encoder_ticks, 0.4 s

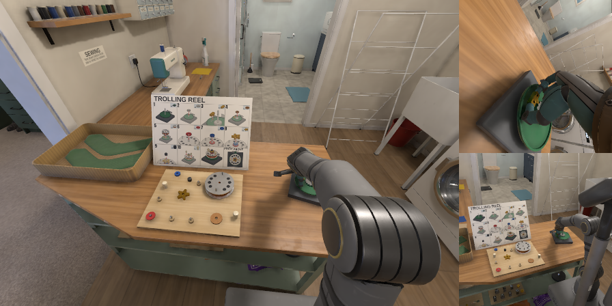R joints -15 11 -16 112 -42 29 40, 515 -69 37, -5 -28 -96, 97 -24 2, 14, tips 15 20 91, 14 56 91, 5 38 53. Torso joints 385. Base. Camera 24 166 567, 76 7 -64, 9 -100 0
1879,2169,1862,3326,1574,2374,2505,14,15,20,91,14,56,91,5,38,53,385,0,0,2048

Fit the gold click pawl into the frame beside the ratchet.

1878,2170,1859,3331,1567,2368,2513,0,16,27,89,16,48,87,5,38,53,385,0,0,2048
